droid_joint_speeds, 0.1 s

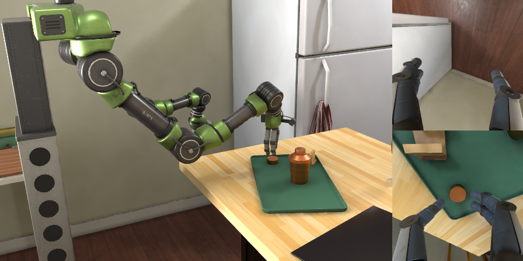R joints 0 36 82 -153 88 -39, 702 -173 979, -1 0 -100, -71 -71 1, 47, tips 0 -32 145, 12 31 147, -12 32 146. L joints 18 36 57 -13 -103 -16, 688 443 830, 45 16 -88, -89 4 -45, 126, tips 0 75 145, 12 -74 147, -12 -74 147. Torso joints 616. Base. Camera -115 -1489 1588, 34 88 -33, 93 -38 -4

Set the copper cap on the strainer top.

[0.00, 0.00, 0.00, 0.00, 0.00, 0.00, 0.63, 0.000, 0.000, 0.000, 0.000, 0.000, 0.000, 0.000, 0.000, 0.000, 0.00, 0.00, 0.00, 0.00, 0.00, 0.00, 0.00, 0.000, 0.000, 0.000, 0.000, 0.000, 0.000, 0.000, 0.000, 0.000, 0.000, 0.000, 0.000, 0.00]
